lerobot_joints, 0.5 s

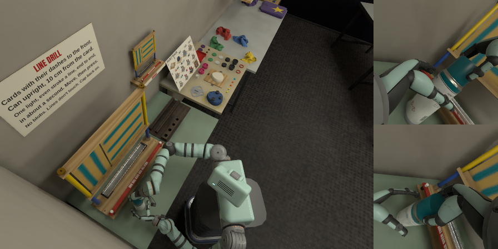R joints 90 34 -54 94 86 -115 104, 589 -16 190, -1 -2 -100, 100 5 -1, 49, tips 14 9 105, 17 72 105, 3 71 105. L joints 32 22 -32 105 -14 -26 146, 577 8 126, 41 -91 5, -91 -41 2, 81, tips 13 11 103, 18 -89 104, 4 -90 105. Torso joints 169. Base. Camera 446 288 1481, -12 -53 -84, -99 7 10
{"right_j1.pos": 89.6, "right_j2.pos": 33.6, "right_j3.pos": -54.5, "right_j4.pos": 93.7, "right_j5.pos": 85.9, "right_j6.pos": -115.1, "right_j7.pos": 104.4, "right_grip.pos": 61, "right_thumb_x.pos": 13.5, "right_thumb_y.pos": 9.5, "right_thumb_z.pos": 104.6, "right_index_x.pos": 16.9, "right_index_y.pos": 71.6, "right_index_z.pos": 105.1, "right_middle_x.pos": 3.0, "right_middle_y.pos": 71.4, "right_middle_z.pos": 105.2, "left_j1.pos": 31.5, "left_j2.pos": 22.0, "left_j3.pos": -32.2, "left_j4.pos": 105.1, "left_j5.pos": -14.4, "left_j6.pos": -26.3, "left_j7.pos": 146.3, "left_grip.pos": 100, "left_thumb_x.pos": 13.1, "left_thumb_y.pos": 10.7, "left_thumb_z.pos": 103.1, "left_index_x.pos": 18.1, "left_index_y.pos": -89.1, "left_index_z.pos": 103.9, "left_middle_x.pos": 3.8, "left_middle_y.pos": -90.0, "left_middle_z.pos": 105.3, "t1.pos": 168.8, "forward.pos": 0.0, "left.pos": 0.0, "turn_left.pos": 0.0}

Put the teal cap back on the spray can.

{"right_j1.pos": 89.4, "right_j2.pos": 33.4, "right_j3.pos": -54.6, "right_j4.pos": 93.5, "right_j5.pos": 85.7, "right_j6.pos": -114.9, "right_j7.pos": 104.2, "right_grip.pos": 43, "right_thumb_x.pos": 15.9, "right_thumb_y.pos": 42.7, "right_thumb_z.pos": 95.6, "right_index_x.pos": 17.0, "right_index_y.pos": 49.6, "right_index_z.pos": 101.5, "right_middle_x.pos": 3.7, "right_middle_y.pos": 59.0, "right_middle_z.pos": 103.5, "left_j1.pos": 21.1, "left_j2.pos": 30.8, "left_j3.pos": -29.3, "left_j4.pos": 117.6, "left_j5.pos": -12.1, "left_j6.pos": -25.1, "left_j7.pos": 146.2, "left_grip.pos": 100, "left_thumb_x.pos": 13.0, "left_thumb_y.pos": 10.5, "left_thumb_z.pos": 103.1, "left_index_x.pos": 18.2, "left_index_y.pos": -89.2, "left_index_z.pos": 103.8, "left_middle_x.pos": 3.7, "left_middle_y.pos": -90.2, "left_middle_z.pos": 104.9, "t1.pos": 168.9, "forward.pos": 0.0, "left.pos": -0.1, "turn_left.pos": 0.0}
